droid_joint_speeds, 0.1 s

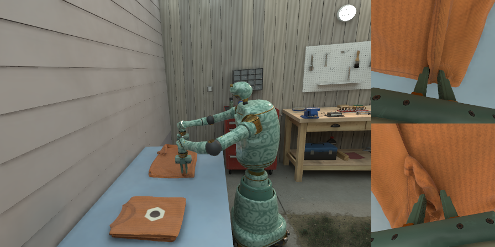R joints 76 26 -66 60 101 -110 -25, 617 -230 43, 0 0 -100, 100 2 0, 30. L joints 82 39 -86 85 107 -99 -13, 545 232 34, 0 1 -100, -100 0 0, 20. Torso joints 285. Base. Camera 317 1478 723, 15 -96 -25, -99 -13 -7

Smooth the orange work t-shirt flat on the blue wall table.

[0.25, -0.18, 0.04, -0.36, 0.03, -0.14, -0.10, 0.72, 0.11, -0.24, 0.07, -0.52, 0.14, -0.12, -0.25, 0.82, 0.000, 0.000, 0.000, 0.00]
